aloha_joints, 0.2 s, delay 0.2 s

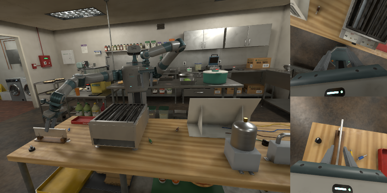R joints 95 42 -115 45 -99 87 -70, 709 -656 98, -14 -46 -88, -96 29 0, 40. L joints 132 25 -111 113 -55 76 -93, 488 77 308, 0 0 -100, 20 -98 0, 66. Torso joints 654. Base. Camera 1680 -41 553, -96 8 -27, 10 99 -6
[2.312, 0.436, -1.945, 1.968, -0.961, 1.328, -1.618, 0.52, 1.665, 0.734, -2.003, 0.783, -1.736, 1.523, -1.217, 0.31, 0.654, 0.000, 0.000, 0.000]

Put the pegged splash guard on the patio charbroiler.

[2.312, 0.436, -1.945, 1.968, -0.961, 1.328, -1.618, 0.52, 1.644, 0.734, -2.001, 0.781, -1.737, 1.503, -1.209, 0.31, 0.654, 0.000, 0.000, 0.000]
